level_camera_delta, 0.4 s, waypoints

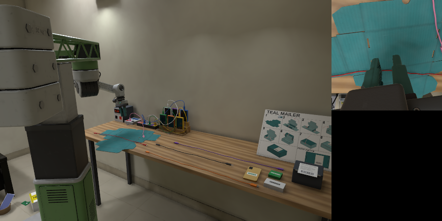R -366 476 1769, 13 98 -14, 96 -16 -21, 20. Base. Camera 626, -1 25 97, 100 3 0

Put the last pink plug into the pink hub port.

R602520425452481511503 B500500500
